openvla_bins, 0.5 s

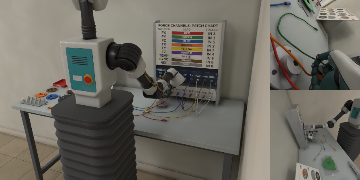R 204 51 1763, 11 70 71, -87 -27 41, 0, tips 18 38 106, 24 52 108, 7 45 63, -11 43 56, -22 41 51. Base. Camera 736, -5 -93 -36

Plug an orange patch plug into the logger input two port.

128 129 128 128 128 128 0 127 125 130 127 131 130 128 128 129 128 128 129 128 128 129 128 128 128
